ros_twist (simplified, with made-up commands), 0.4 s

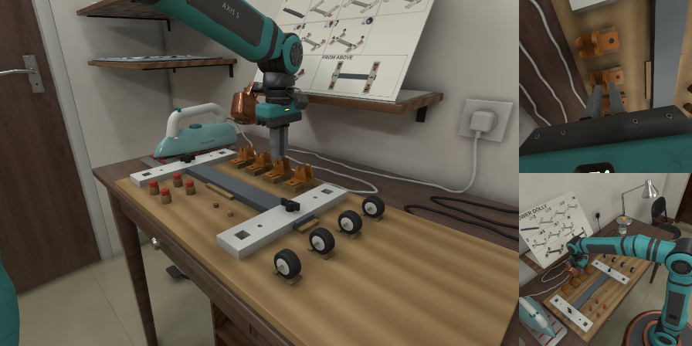R 603 325 848, 0 0 -100, -93 -37 0, 14. Camera 315 -322 1084, 32 87 -38, 94 -35 -2

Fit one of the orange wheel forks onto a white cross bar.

twist: {linear: {x: 0.002, y: 0.000, z: -0.053}, angular: {x: 0.00, y: -0.02, z: 0.00}}
gripper: {position: 0.014}
